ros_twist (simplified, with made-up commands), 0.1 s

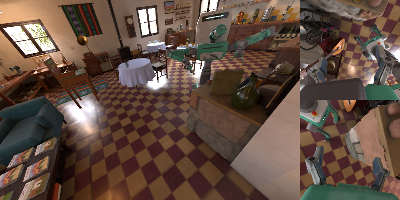R 408 -260 477, 8 48 -87, 96 21 21, 116. L 459 197 607, -1 -1 -100, -33 -94 1, 116. Base. Camera 1890 -417 1136, -75 -29 -60, -25 96 -15

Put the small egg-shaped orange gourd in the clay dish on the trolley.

right_twist: {linear: {x: 0.000, y: 0.000, z: 0.000}, angular: {x: 0.00, y: 0.00, z: 0.00}}
right_gripper: {position: 0.116}
left_twist: {linear: {x: 0.078, y: -0.011, z: -0.025}, angular: {x: -0.01, y: -0.01, z: 0.09}}
left_gripper: {position: 0.116}
cmd_vel: {linear: {x: 0.000, y: 0.000}, angular: {z: 0.00}}
